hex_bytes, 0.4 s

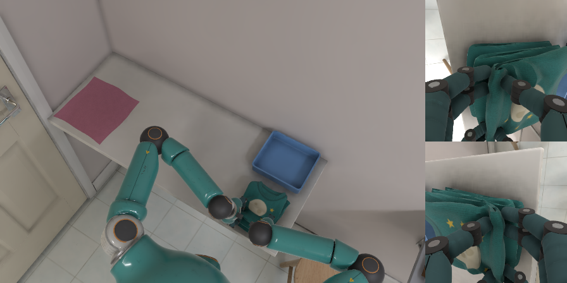R 183 1416 499, 17 91 38, -52 41 -75, 9, tips 0 -12 143, 12 14 145, -12 14 146. L 100 1416 558, 30 91 29, 51 -41 75, 9, tips 0 13 143, 12 -13 145, -12 -14 145. Base. Camera 2280, 0 86 51, 100 -1 0

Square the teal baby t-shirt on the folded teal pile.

7FD8067EF71E7F3818B3F8007DE8048008217F98008207F97FE7FB7F18DF80E7F5B388008228048007E58088007EF7FF800800800
